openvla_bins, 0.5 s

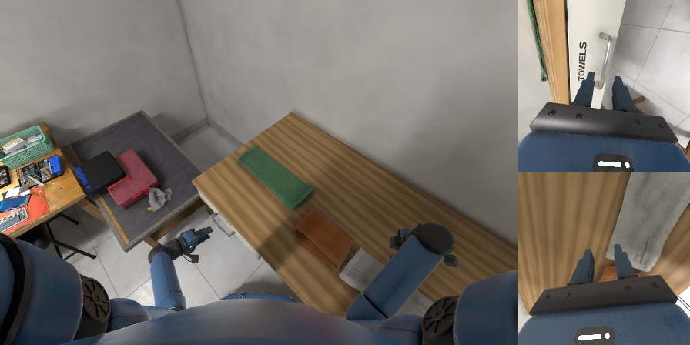R 460 264 702, 16 47 87, -33 85 -40, 38. L -229 272 938, 59 -14 79, -41 80 44, 34. Base. Head 3 54. Camera 1663, 0 -58 -81

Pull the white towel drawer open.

128 130 131 128 128 128 102 128 130 131 128 128 128 93 128 128 128 128 128
